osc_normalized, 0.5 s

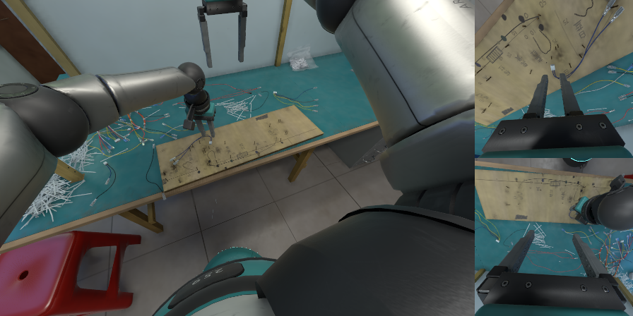R 532 -170 1035, 0 0 -100, 0 100 0, 80. L 505 -79 807, 15 -8 -98, 46 89 0, 24. Camera 78 -27 1229, 55 -21 -81, -37 -93 0

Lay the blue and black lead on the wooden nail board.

[0.000, 0.000, 0.000, 0.000, 0.000, 0.000, -1.00, 0.052, 0.440, 0.043, 0.005, -0.031, 0.297, 0.33]
